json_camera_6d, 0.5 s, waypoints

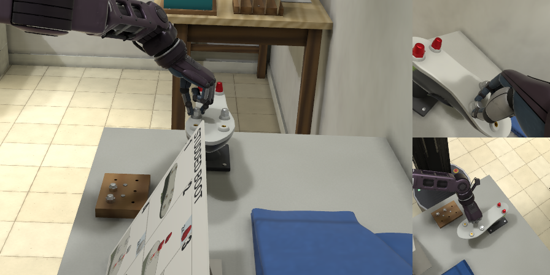R -18 -56 1363, -3 90 43, 100 3 1, 4, tips 9 27 105, 16 49 105, 6 38 58, -8 34 53, -18 34 48. Base. Camera 1499, 4 -90 -43
{"arm": {"position": [-0.018, -0.056, 1.363], "rotation": [-0.001, -0.431, 0.902, 0.999, 0.030, 0.015], "gripper": 0.004, "thumb": [0.009, 0.027, 0.105], "index": [0.016, 0.049, 0.105], "middle": [0.006, 0.038, 0.058], "ring": [-0.008, 0.034, 0.053], "little": [-0.018, 0.034, 0.048]}, "base": [0.000, 0.000, 0.000]}

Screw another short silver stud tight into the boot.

{"arm": {"position": [-0.018, -0.056, 1.363], "rotation": [0.001, -0.431, 0.902, 0.999, 0.030, 0.014], "gripper": 0.011, "thumb": [0.013, 0.023, 0.105], "index": [0.014, 0.055, 0.106], "middle": [0.006, 0.037, 0.057], "ring": [-0.008, 0.034, 0.053], "little": [-0.018, 0.034, 0.048]}, "base": [0.000, 0.000, 0.000]}
